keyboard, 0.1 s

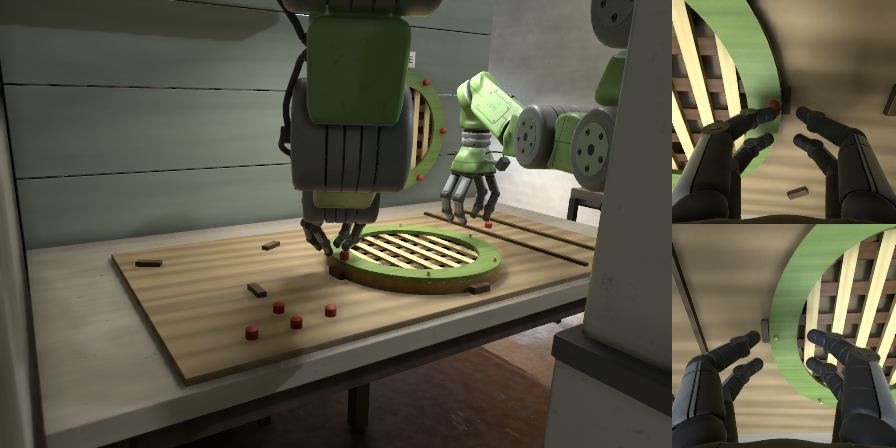R 294 255 1077, 0 100 0, -85 0 -52, 52, tips 18 -34 146, 18 34 147, -18 35 146, -18 -34 147. L 2 281 919, 1 100 1, -85 1 -52, 20, tips 19 20 147, 18 -16 142, -18 -20 147, -18 20 146. Base. Camera 350, 1 25 97, 100 -3 0

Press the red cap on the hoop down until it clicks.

L> f2 z6
